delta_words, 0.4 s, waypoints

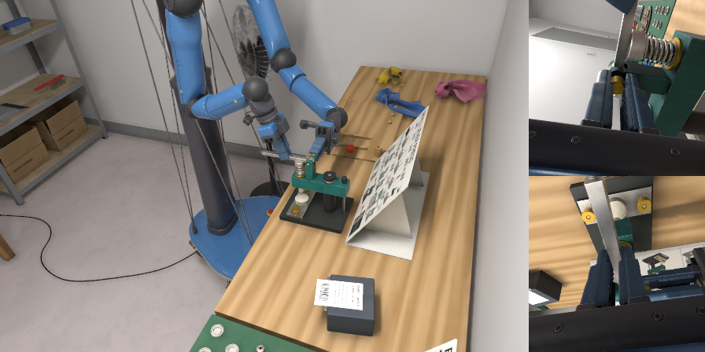R -6 727 1032, 31 94 -14, 41 0 91, 11. L 84 735 1031, -43 0 -90, 0 100 0, 14. Base. Camera 1717, -6 61 79, 100 10 0

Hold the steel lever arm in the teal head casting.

R left 1 up 1 away 1 close 11 L left 2 up 1 near 5 tipaway 0 close 14 B500500500
